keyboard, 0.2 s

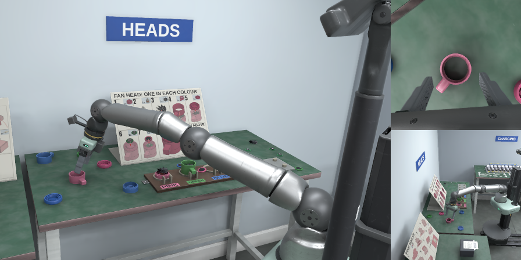R -368 581 1247, -34 94 3, 8 0 100, 72. Base. Camera 644, 2 32 95, 100 -6 0

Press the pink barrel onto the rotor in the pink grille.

> a12 f9 w1 e2 j3
